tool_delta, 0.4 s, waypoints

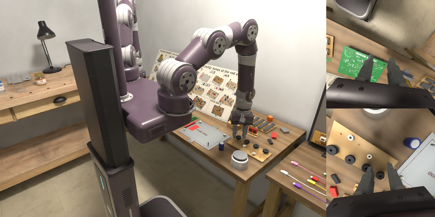R 337 619 855, -1 100 0, -99 -1 15, 34. L -179 519 1258, 0 100 -1, -80 0 60, 36. Base. Camera 678, -2 47 88, 100 5 0

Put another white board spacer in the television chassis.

R527476512501501527500 L500500500
